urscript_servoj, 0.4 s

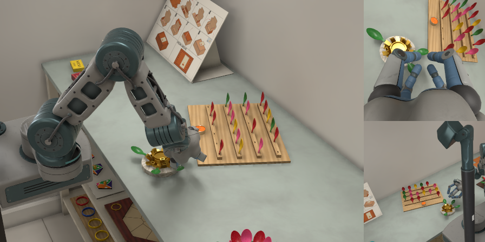R joints 96 -61 31 131 -48 9 38, 427 -132 97, 46 57 -68, 56 -78 -28, 28, tips 0 -24 158, 23 0 158, 0 24 157, -23 0 158. Torso joints 585. Base. Camera -285 -1374 1085, 42 74 -53, 88 -48 1
servoj([1.6699, -1.0623, 0.5462, 2.2814, -0.8332, 0.1599, 0.6664])
rq_move(210)
set_thumb([0.000, -0.024, 0.158])
set_index([0.023, 0.000, 0.158])
set_middle([0.000, 0.024, 0.157])
set_ring([-0.023, 0.000, 0.158])
set_torso([0.585])
set_base([0.000, 0.000, 0.0000])

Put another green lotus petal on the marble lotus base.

servoj([1.3354, -1.1257, 0.4457, 2.0116, -0.4541, 0.3137, 0.5412])
set_index([0.024, 0.000, 0.158])
set_ring([-0.023, 0.000, 0.157])
set_base([0.000, 0.000, 0.0001])
